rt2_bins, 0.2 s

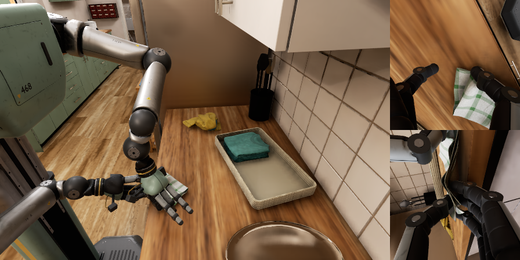R 337 10 933, 93 23 -29, -28 -6 -96, 1, tips 0 -9 146, 23 3 146, 0 10 149, -23 0 146. L 413 -98 939, 25 -21 -94, -73 60 -33, 47, tips 0 33 145, 23 -101 130, 0 -32 147, -23 -100 132. Base. Camera 524 -529 1524, 0 84 -55, 100 -3 -4

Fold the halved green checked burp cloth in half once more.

0 128 128 128 128 128 128 255 128 127 129 128 129 129 128 129 128 128 129 129 128 128 128 128 128 128 151 128 129 128 128 128 128 128 128 128 128 128 128 128 128 128
